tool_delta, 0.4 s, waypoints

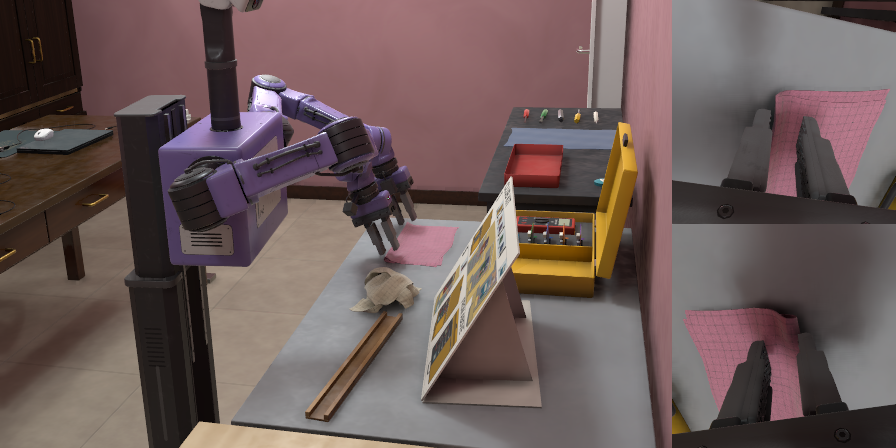R 89 725 1952, 36 93 -10, -89 38 25, 24. L 147 725 2160, 36 93 -10, 89 -38 -25, 23. Base. Camera 756, -1 32 95, 100 4 0

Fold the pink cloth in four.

R533480463476494501548 L500512470522497513522 B500500500
